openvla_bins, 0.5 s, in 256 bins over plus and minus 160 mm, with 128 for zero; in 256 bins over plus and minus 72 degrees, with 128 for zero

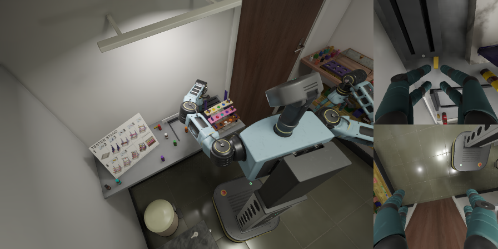R 775 -82 1031, 7 58 81, -96 27 -10, 112, tips 19 -66 131, 19 66 131, -19 66 131, -19 -66 131. L 57 -101 1332, -13 63 77, 31 76 -57, 16, tips 18 16 131, 19 -16 131, -19 -16 131, -19 16 131. Base. Camera 1061, -8 -58 -81

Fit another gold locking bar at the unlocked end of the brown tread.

128 128 128 128 128 128 255 128 128 128 128 128 128 128 128 128 128 128 128 120 126 121 134 141 118 38 128 128 128 128 128 128 128 128 128 128 128 128 128 128 128
